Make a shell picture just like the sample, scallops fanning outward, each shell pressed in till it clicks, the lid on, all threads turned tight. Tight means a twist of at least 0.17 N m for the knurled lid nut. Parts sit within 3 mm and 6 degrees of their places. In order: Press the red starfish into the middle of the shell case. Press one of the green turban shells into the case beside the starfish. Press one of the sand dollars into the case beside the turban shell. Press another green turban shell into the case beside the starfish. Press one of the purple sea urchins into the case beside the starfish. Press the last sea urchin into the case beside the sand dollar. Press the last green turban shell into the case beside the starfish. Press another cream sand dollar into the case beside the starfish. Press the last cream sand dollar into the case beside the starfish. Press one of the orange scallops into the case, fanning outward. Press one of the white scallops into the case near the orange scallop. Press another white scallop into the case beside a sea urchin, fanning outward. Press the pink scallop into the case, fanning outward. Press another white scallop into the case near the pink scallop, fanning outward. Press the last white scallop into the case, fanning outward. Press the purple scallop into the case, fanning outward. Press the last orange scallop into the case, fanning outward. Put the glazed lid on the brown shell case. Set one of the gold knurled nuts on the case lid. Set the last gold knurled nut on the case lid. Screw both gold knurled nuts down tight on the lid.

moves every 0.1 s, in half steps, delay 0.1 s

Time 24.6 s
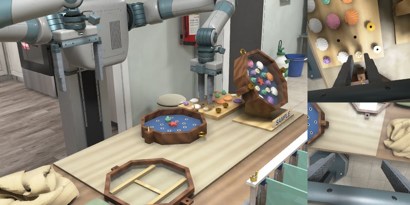C520 R437580508500600500431500428128e354530502 L545629586500600500567500426030e576530659

hold
hold
L500518503
L500538503500502500500e499518487
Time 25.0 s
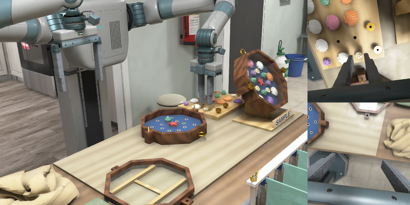C520 R437580508500600500431500428128e354530502 L545629586500600500567500426030e576531658

L500544503
L499536501
L499520501
hold
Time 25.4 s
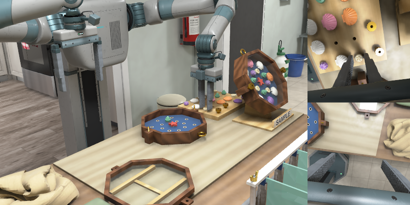C520 R437580508500600500431500428128e354530502 L545636586500600501566500425030e576534657

hold
L500498503499500501481
hold
hold
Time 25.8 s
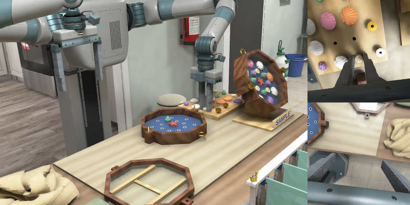C520 R437580508500600500431500428128e354530502 L545636586500600500566500425021e576534657

hold
hold
hold
L500488503
L499472501
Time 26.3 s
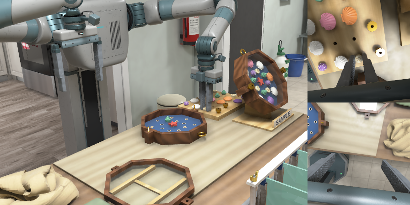C520 R437580508500600500431500428128e354530502 L545636586500600500566500425020e576534657

L493444498500502500500
L483422491499504499500
L455416474500508500500
L426424452500514500500e470454437
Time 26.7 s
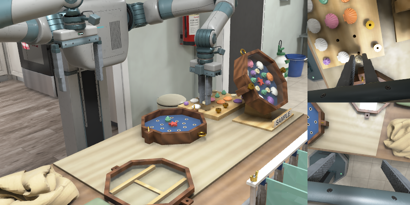C520 R437580508500600500431500428128e354530502 L543627585500600499565500424020e575530658

L401450435501518499500
L388472424501518499500
L381490423500518500500
L380498424499518501500e438502387
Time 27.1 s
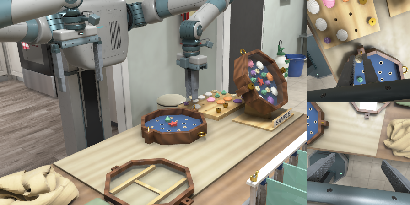C520 R437580508500600500431500428128e354530502 L527619573501600501558500418020e569523644

L380504424499520501500
L384512426499520501500
L399530436499518501500
L420546449499516501500
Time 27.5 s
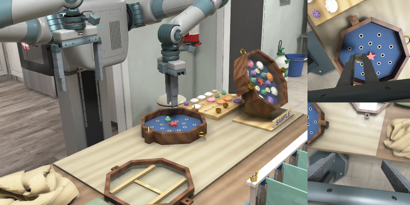C520 R437580508500600500431500428128e354530502 L505621559500600501547501412020e555525621

L451550469499514501500
L475540485
L492524497497506500500
hold
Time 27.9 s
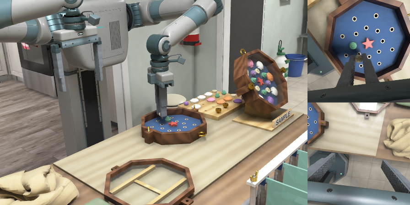C520 R437580508500600500431500428128e354530502 L498628554500600500541500409020e551531614

L500502503
L500500503500500500500
hold
L500498503
L500504503
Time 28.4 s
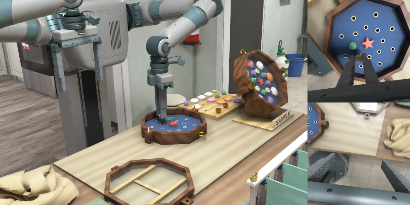C520 R437580508500600500431500428128e354530502 L498629554500600500541500409020e551532614

L500518503
L500530503
L500536503
L500538503
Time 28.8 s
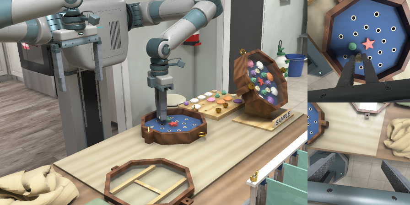C520 R437580508500600500431500428128e354530502 L498632554500600500541500409020e551535614

L500546503
L500542503e493524490
L500530503e496520493
Le497520494
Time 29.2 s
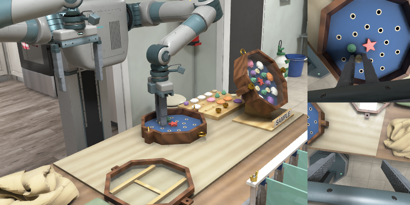C520 R437580508500600500431500428128e354530502 L498637554500600499541499409020e550536613

hold
hold
hold
L500512503
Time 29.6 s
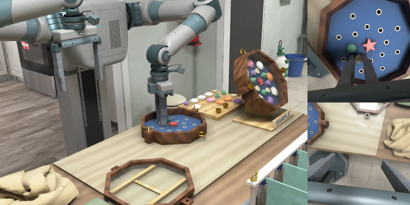C520 R437580508500600500431500428128e354529502 L498637554500600500541500409020e550537613

L500498503500500500510
L500494503500500500505
hold
hold
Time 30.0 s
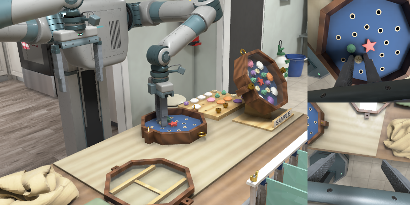C520 R437581508500600500431500428128e354530502 L498637554500600500541500409025e550537613

L499492504
L500486503
L503474503
L508452509500504500500
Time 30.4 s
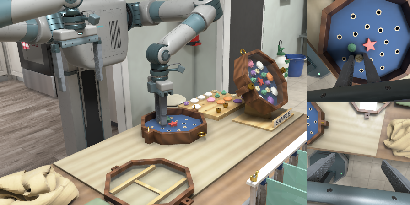C520 R437580508500600500431500428128e354529502 L498635554500600500541500409025e550535613

L518434522500508500505
L542434549500516500500
L567444575500522500500e556456582
L586468595501528501500
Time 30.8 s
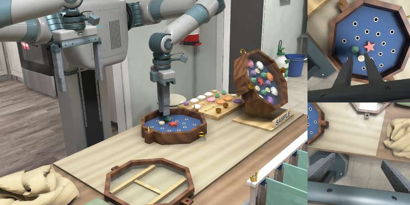C520 R437580508500600500431500428128e354529502 L502625558500600500535499406030e553530618

L594484604501530501500
L597494606501530501500
L596498608501530499500e564498621
L597498609501530499500e557498626
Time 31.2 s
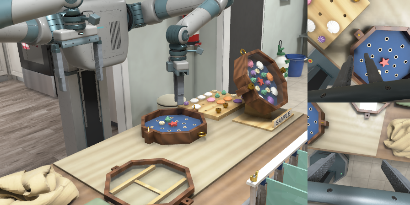C520 R437580508500600500431500428128e354530502 L520623578500600500516500401030e569526642

L598498608501532499500e550498630
L597498606500532500500e543506634
L597500606500532500500e534504636
L597500606501530499500
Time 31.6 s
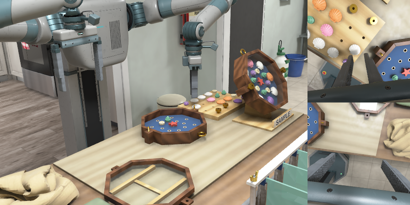C520 R437580508500600500431500428128e354530502 L537622596500600499497499400030e577526666

L598500608501530499500
L597500606501530499500
L594504604501532499500
L583516592501530499500e499520609
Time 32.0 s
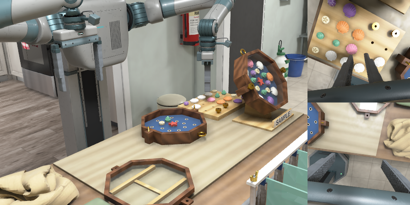C520 R437580508500600500431500428128e354530502 L554623613500600499479499402030e579529690

L568526576501530499500e497520586
L546530550501524499500
L525528529501516499500
L508518511500508500500
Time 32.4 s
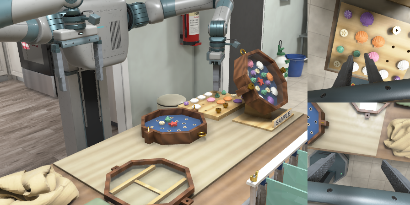C520 R437580508500600500431500428128e354530502 L563627624500600500465500406030e579532702

hold
hold
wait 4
L499500499
hold
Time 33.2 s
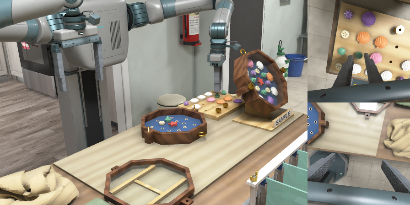C520 R437580508500600500431500428128e354530502 L564629624500600500464500407030e579533703

hold
L499498501
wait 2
L499518501
L497538503
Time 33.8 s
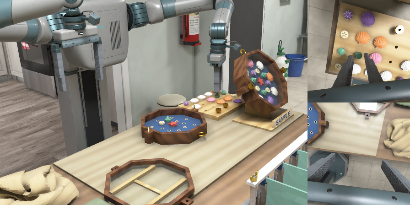C520 R437580508500600500431500428128e354530502 L563629624500600500464500407030e579533702

L499546504
L500536503
L499520501
L499508501
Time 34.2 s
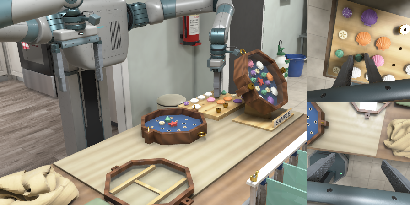C520 R437580508500600500431500428128e354530502 L563636624500600500464500407030e580536701

hold
L499498501500500500481
hold
hold
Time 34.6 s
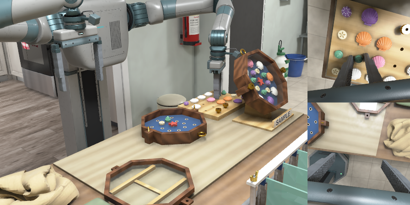C520 R437580508500600500431500428128e354530502 L563636624500600500464500407021e580537701

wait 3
L500486503
L500470500
L494442494e496466496
L485420481
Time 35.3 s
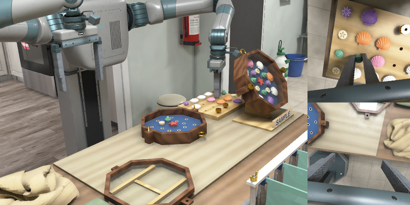C520 R437580508500600500431500428128e354530502 L563634624500600500464500407021e579535702

L466414453
L449426424
L433452398
L426476385e494474358
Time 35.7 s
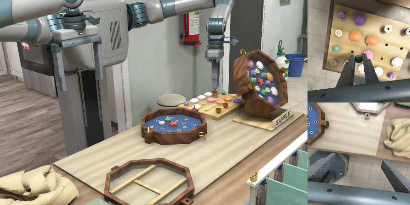C520 R437580508500600500431500428128e354530502 L558620615500600500464500407021e579527690

L422492381e487482351
L422496381e479486351
L422498381
L420498383
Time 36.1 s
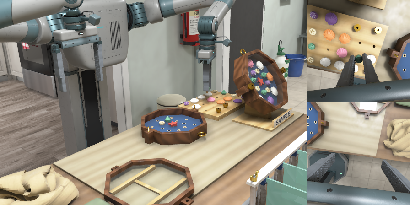C520 R437580508500600500431500428128e354530502 L545619594500600501464501407021e576524665

L422500381
L422500381
L422504381e444508370
L424510387
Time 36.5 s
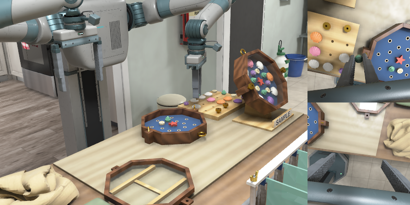C520 R437580508500600500431500428128e354530502 L531619574500600501464501407021e568525642

L434528400
L446544418
L466550450
L484542474
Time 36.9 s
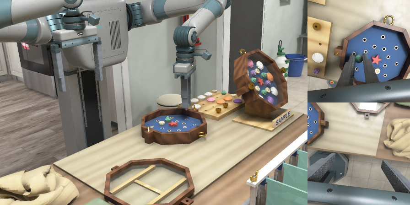C520 R437580508500600500431500428128e354530502 L520624557500600501464501407021e560530626

L494526494
hold
L500502503
hold
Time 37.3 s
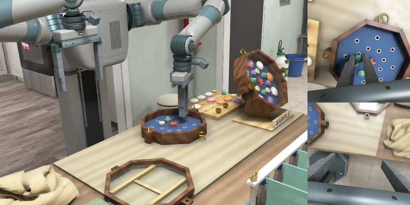C520 R437580508500600500431500428128e354530502 L519629555500600500464500407021e559533624

hold
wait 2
L501498504
hold
hold
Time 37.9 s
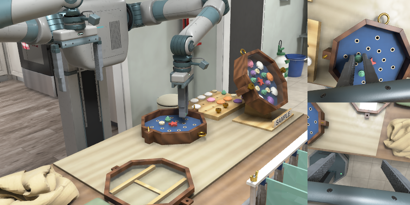C520 R437580508500600500431500428128e354530502 L519629555500600500464500407021e559533625

hold
L500512503
L500526503
L500536503
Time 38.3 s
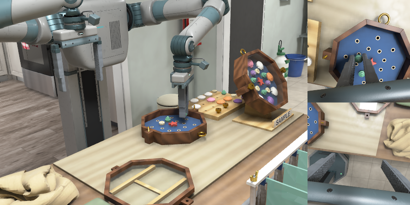C520 R437580508500600500431500428128e354530502 L519631555500600500464500407021e559534624

L501538501
L500542503
L500546503
L500534503
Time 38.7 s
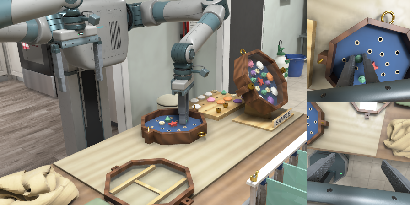C520 R437580508500600500431500428128e354530502 L519636555500600500464500407021e559538623

L501532504
hold
hold
hold
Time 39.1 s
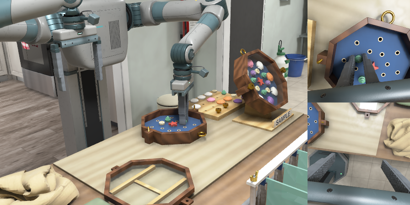C520 R437580508500600500431500428128e354530502 L519636555500600499464500407021e559538623

hold
L501514504
L501500504500500500510e497494497
L501498504500500500506
L500490503500500500500
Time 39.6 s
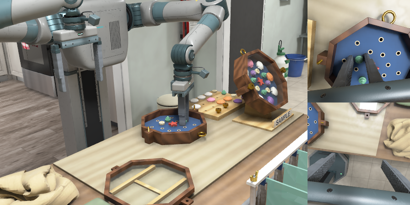C520 R437581508500600500431500428128e354530502 L520637555500600500464500407027e559538623

L497480503
L497468506
L500446517500506500500
L505430534500514500503
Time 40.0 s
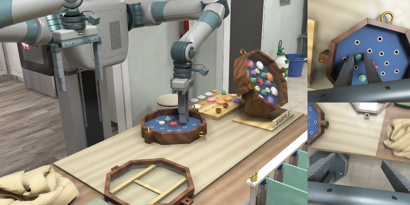C520 R437580508500600500431500428128e354530502 L519633555500600500463500407027e559535624

L510432571500528500500
L514448606500542500500
L517470633500552500500e552472600
L520486642500556500500e552480608
